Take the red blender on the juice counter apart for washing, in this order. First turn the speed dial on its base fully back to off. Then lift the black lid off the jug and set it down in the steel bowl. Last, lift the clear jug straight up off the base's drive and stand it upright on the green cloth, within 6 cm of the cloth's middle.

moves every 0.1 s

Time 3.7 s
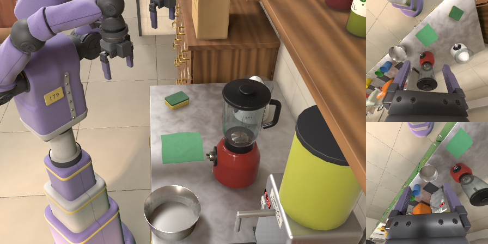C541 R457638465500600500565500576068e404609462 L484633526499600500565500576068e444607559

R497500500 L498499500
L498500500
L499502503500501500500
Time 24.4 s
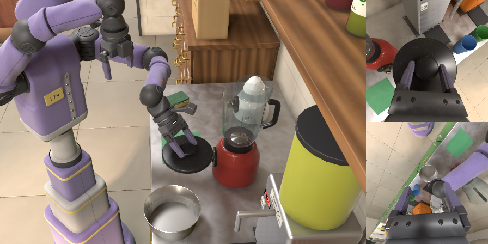C541 R458638465500600500565500576068e404609462 L504692442555573459440500420050e476662517

L481549485500511500500
L481549486500511500500
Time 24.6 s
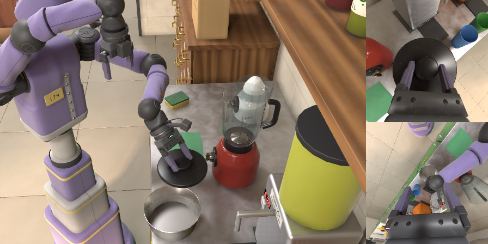C541 R458638465500600500565500576068e404609462 L501703438551573455434500425050e474667515

L481549486500510500500
L483547487500510500500
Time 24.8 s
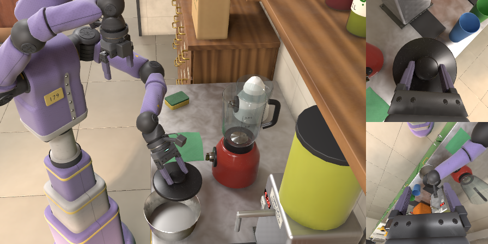C541 R458638465500600500565500576068e404609462 L497714435548573451428500430050e472672514

L485544489500510500500
L489534494500508500500
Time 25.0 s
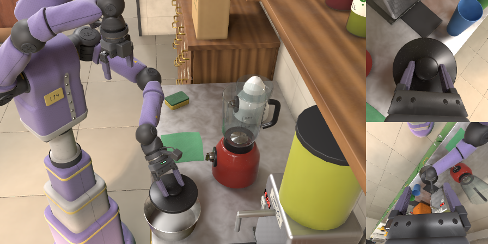C541 R458638465500600500565500576068e404609462 L494724432544573448423500436050e470677512

L494523499500505500500
L498511502
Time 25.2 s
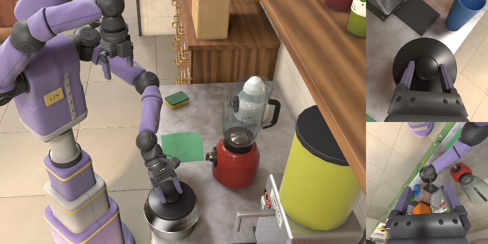C541 R458638465500600500565500576068e404609462 L493730431542573446421500439050e468679511

hold
L498500501
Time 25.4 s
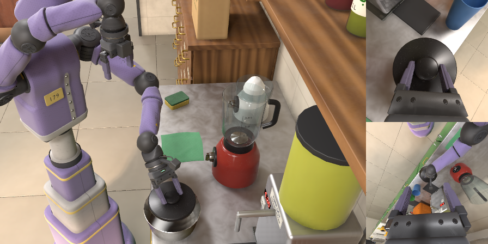C541 R458638465500600500565500576068e404609462 L493730432541573446421500439050e468680511

hold
L497500500
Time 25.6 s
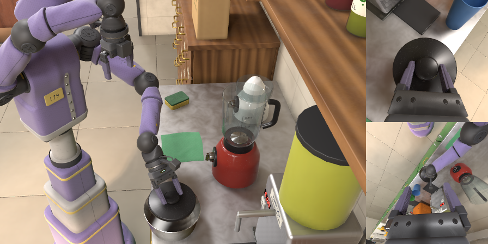C541 R458638465500600500565500576068e404609462 L493731432541573446421500439050e468680511

L498508500
L498518500
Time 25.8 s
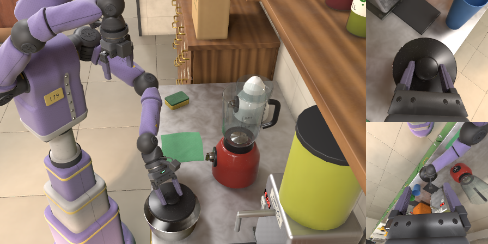C541 R458638465500600500565500576068e404609462 L493732431541573446421500439050e468681510

L498527501
L498532501
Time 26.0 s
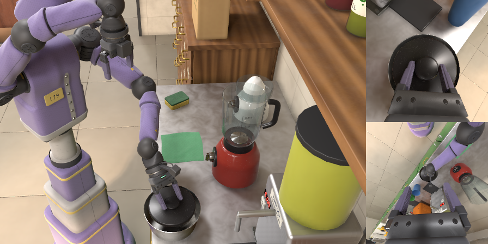C541 R458638465500600500565500576068e404609462 L493739431541573446421500439050e465683509

L498529501
L498523501
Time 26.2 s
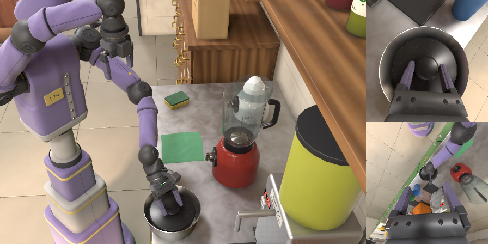C541 R458638465500600500565500576068e404609462 L494746431541573446421500439050e462687506

L498516501
L498509501
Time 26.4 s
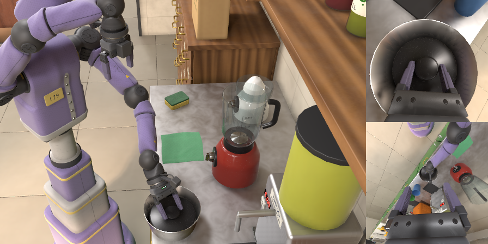C541 R457638465500600500565500576068e404609462 L494750431541573446421500439050e459688504

L498504502
hold
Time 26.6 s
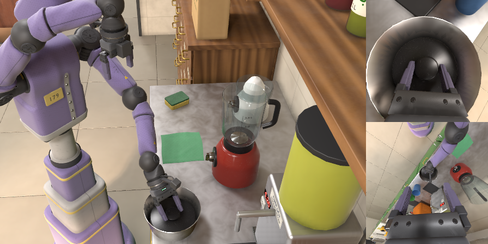C541 R457638465500600500565500576068e404609462 L494751431542573446421500439050e458688503

hold
L498498501
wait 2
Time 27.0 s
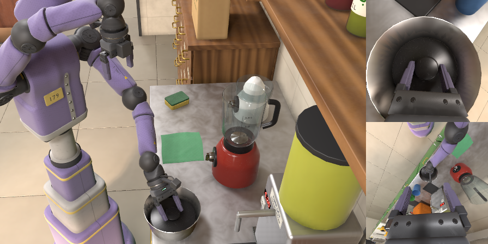C541 R458638465500600500565500576068e404609462 L494751431542573446421500439050e458688503

hold
L497498502500500500512
hold
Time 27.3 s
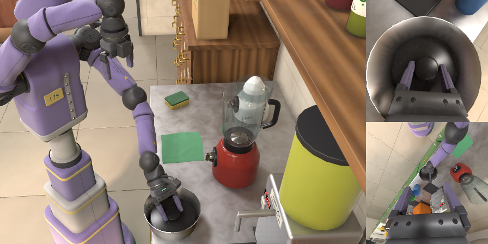C541 R458638465500600500565500576068e404609462 L494751431541573446421500439050e458688503

hold
hold
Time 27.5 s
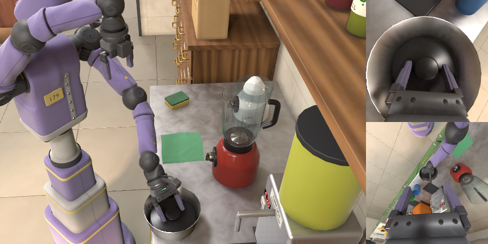C541 R457638465500600500565500576068e404609462 L494751431541573446421500439062e458688504

hold
L498499501
hold
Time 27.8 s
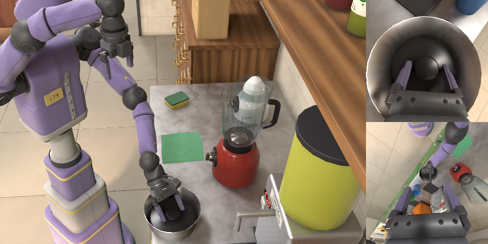C541 R457638465500600500565500576068e404609462 L494751431541573446421500439062e458688503

hold
hold
hold
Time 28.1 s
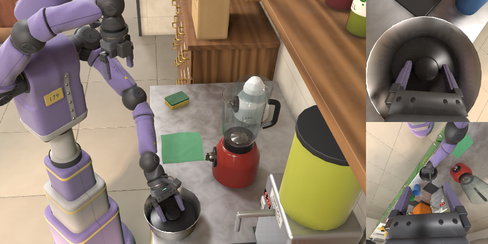C541 R457638465500600500565500576068e404609462 L494751431541573446421500439062e458688503

L497498503
hold
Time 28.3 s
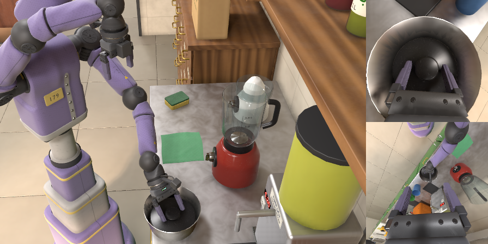C541 R457638465500600500565500576068e404609462 L494751431541573446421500439062e459688504

L498498503
hold
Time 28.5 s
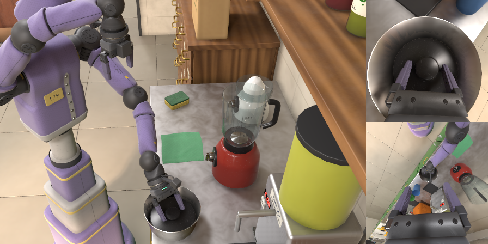C541 R457638465500600500565500576068e404609462 L494751431541573446421500439062e459688504

hold
L496489503
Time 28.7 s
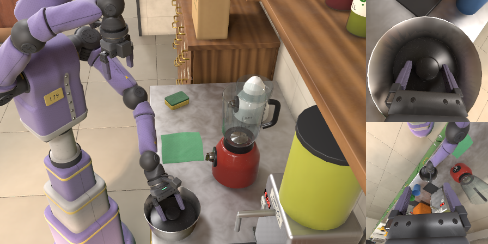C541 R457638465500600500565500576068e404609462 L494750432541573446421500439062e459688504

L494478505
L494466509
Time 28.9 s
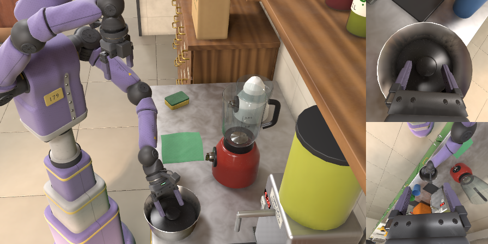C541 R457638465500600500565500576068e404609462 L493744433542573446421500439062e462687508

L494458512500499501470
L499455517500495501500
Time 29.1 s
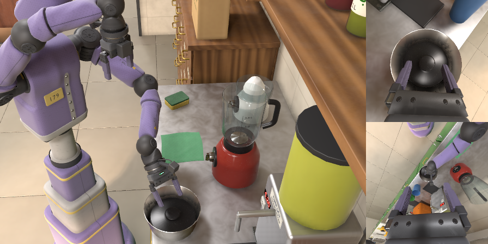C541 R458638465500600500565500576068e404609462 L492735436542573446422499438057e467683513

L506455522500491502500
L511458526500488503500
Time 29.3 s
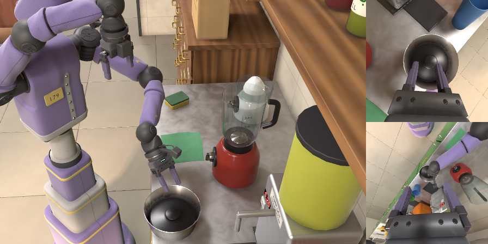C541 R458638465500600500565500576068e404609462 L494725441545574450427498432032e471679519

L513460528501486503500
L514460529501485503500
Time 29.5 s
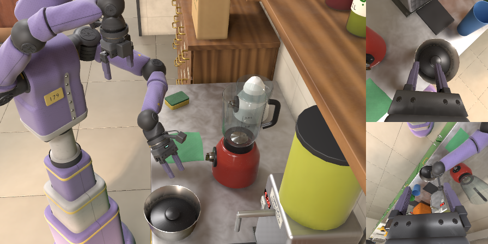C541 R458638465500600500565500576068e404609462 L497716448548575455435497424032e474675524

L514460529500485503500
L514461530500485503500
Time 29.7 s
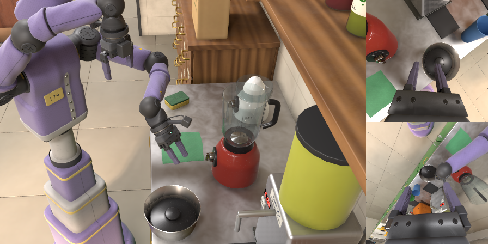C541 R458638465500600500565500576068e404609462 L501708454551576460444495417032e476671528

L514461530501485503500
L515460530501485503500
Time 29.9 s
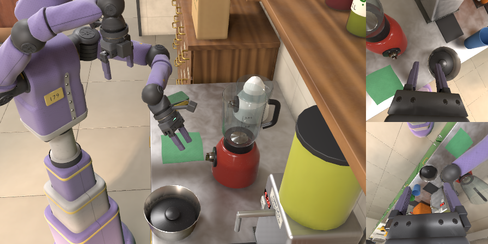C541 R458638465500600500565500576068e404609462 L504699461554577467454494412032e477667532

L514460530500485503500
L514460529500485503500
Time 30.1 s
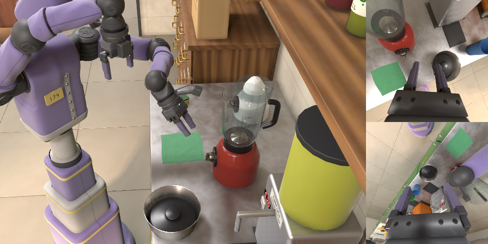C541 R458638465500600500565500576068e404609462 L507690468555579472464493407032e478663535

L514460529501484503500
L515461530501484503500
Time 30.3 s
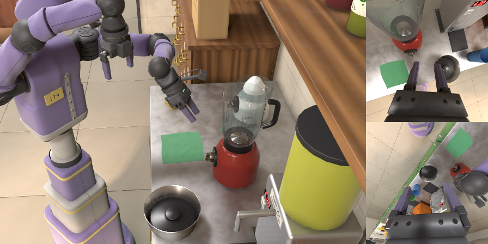C541 R458638465500600500565500576068e404609462 L511681474556580480476493403032e478659537

L516462530500484503500
L522467531500484503500
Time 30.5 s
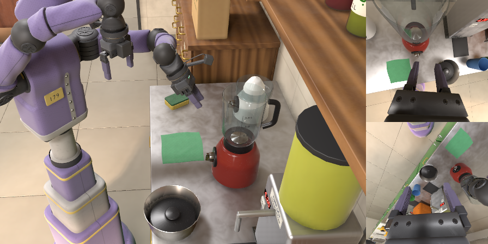C541 R458638465500600500565500576068e404609462 L515674481556581486487492401032e478655539

L529474531500484503500
L536482529501484503500
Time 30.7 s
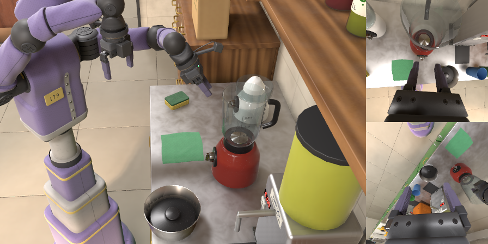C541 R458638465500600500565500576068e404609462 L523669488555583493500492400032e478652540

L539489527501484503500
L539494525500485502500
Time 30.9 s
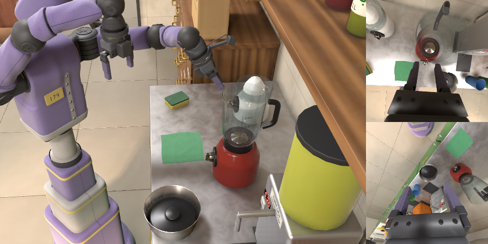C541 R458638465500600500565500576068e404609462 L532667494553585500512492401032e478650537

L536496522500487502500
L527497517500490501500
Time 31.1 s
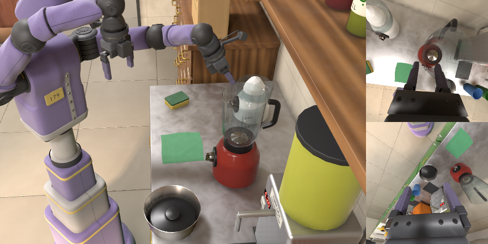C541 R458638465500600500565500576068e404609462 L540667498551586504521492402032e478648534

L517497512501493500500
L507498506
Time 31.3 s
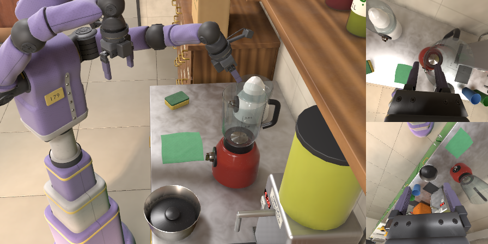C541 R458638465500600500565500576068e404609462 L543666501551586507525493403032e478646530

L500499502500499499500
hold
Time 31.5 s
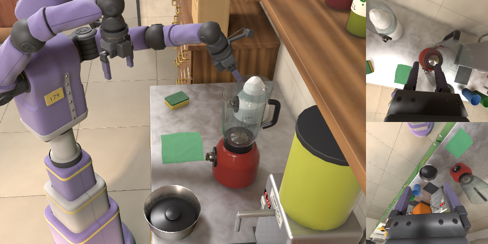C541 R458637465500600500565500576068e404609462 L543666501551586507525493403032e478646530

hold
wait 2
L496500499
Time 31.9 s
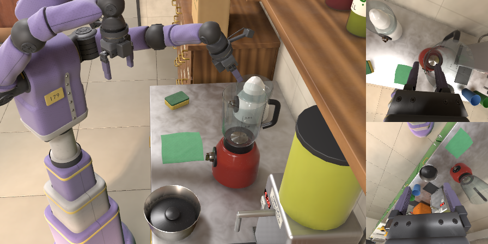C541 R458638465500600500565500576068e404609462 L544666501551586507525493403032e478646530

L496500498
hold
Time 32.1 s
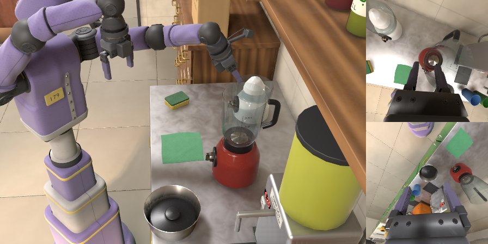C541 R458638465500600500565500576068e404609462 L543666500551585507525493404032e478646530

hold
hold
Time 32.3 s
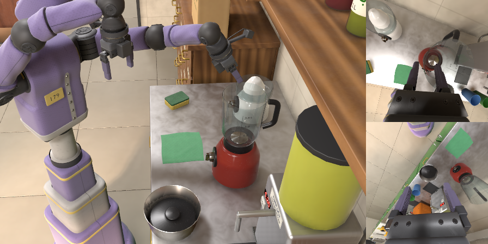C541 R458638465500600500565500576068e404609462 L543666500551585507525493403032e478646530

L499508501500499500494
L500518502
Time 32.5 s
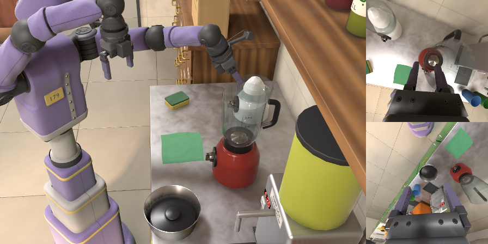C541 R458637465500600500565500576068e404609462 L544669500551586507526493404032e478647530

L501523502
L502524501
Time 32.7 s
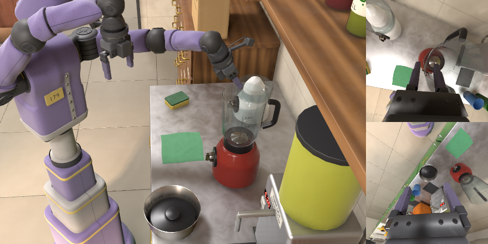C541 R458638465500600500565500576068e404609462 L545675501551586508526493404026e478650531

L502520501
L500515501
